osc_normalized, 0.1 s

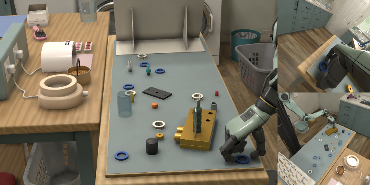R 505 442 13, 0 0 -100, 100 -9 0, 28, tips 22 24 129, 22 89 131, 8 53 90, -13 49 80. Base. Camera 1124 1448 808, -26 -86 -44, -95 31 -3

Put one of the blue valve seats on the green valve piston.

[0.000, 0.000, -0.005, 0.000, 0.000, 0.000, 0.51, 0.000, 0.000, 0.000, 0.000, 0.000, 0.000, 0.000, 0.000, 0.000, 0.000, 0.000, 0.000, 0.000, 0.000, 0.000]
